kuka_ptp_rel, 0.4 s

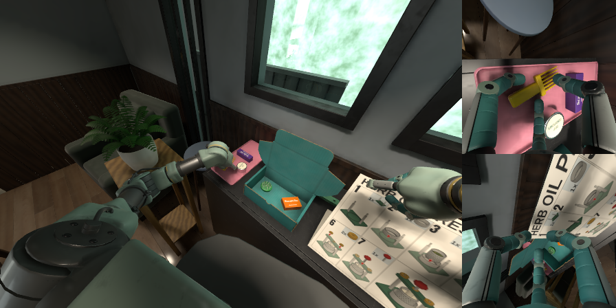R joints 96 53 -76 141 103 -111 -37, 468 -198 291, 64 9 -77, -73 40 -56, 30, tips 0 -23 147, 20 11 146, -20 11 146. L joints 37 42 -42 103 53 -96 -96, 597 322 29, 59 16 -79, 76 21 61, 53, tips 0 34 146, 29 -17 146, -30 -17 146. Torso joints 387. Base. Head 27 42. Camera 100 38 608, 65 34 -68, 46 -89 0

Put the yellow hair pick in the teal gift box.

R: GRIP(29.9)
L: PTP_REL {A1 -0.25, A2 0.09, A3 -0.05, A4 0.13, A5 -0.21, A6 0.19, A7 0.08}
L: GRIP(27.9)
L: SET_thumb({thumb_x 0.0, thumb_y -13.6, thumb_z 0.0})
L: SET_index({index_x -10.4, index_y 6.1, index_z -0.1})
L: SET_middle({middle_x 10.3, middle_y 6.3, middle_z -0.1})
